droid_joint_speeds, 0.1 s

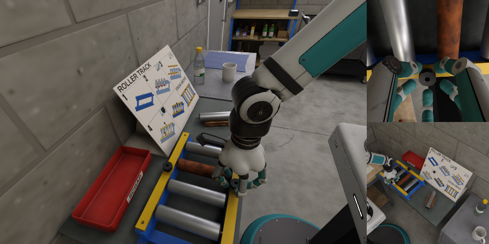R joints -19 6 133 0 41 166, 409 120 90, 0 0 -100, -84 -54 0, 40, tips 0 -28 147, 26 -9 147, 17 23 146, -17 22 146, -27 -9 147. Torso joints 730. Base. Camera 425 426 527, 29 -72 -63, -94 -34 -5

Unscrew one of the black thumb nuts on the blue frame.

[0.00, 0.05, 0.02, 0.00, -0.08, 0.00, 0.75, 0.000, 0.000, 0.000, 0.000, 0.000, 0.000, 0.000, 0.000, 0.000, 0.000, 0.000, 0.000, 0.000, 0.000, 0.000, 0.000, 0.000, 0.000, 0.00]
